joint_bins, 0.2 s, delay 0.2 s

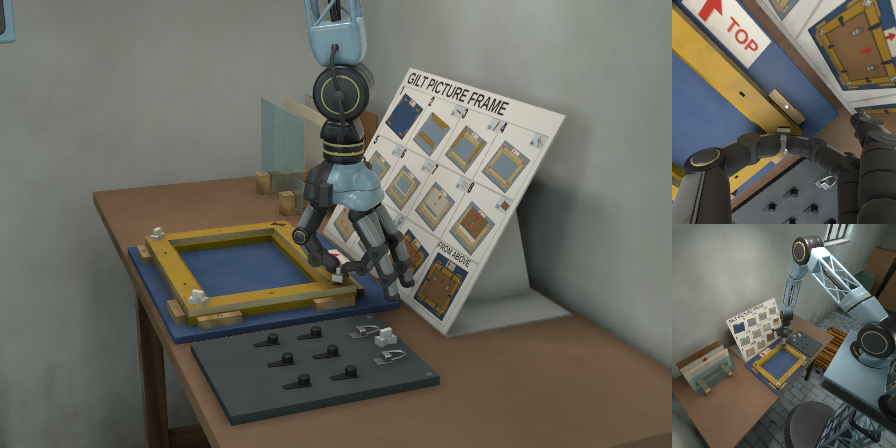R joints 16 63 -2 109 19 9 16, 602 -171 44, -1 2 -100, 62 -79 -2, 5, tips 0 -16 158, 30 95 176, 0 12 161, -30 95 176. Torso joints 820. Base. Camera 26 -1308 538, 42 85 -31, 90 -45 0

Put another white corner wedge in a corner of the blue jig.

128 129 128 128 128 128 128 0 128 128 128 128 128 128 128 128 128 128 128 128 128 128 128 128
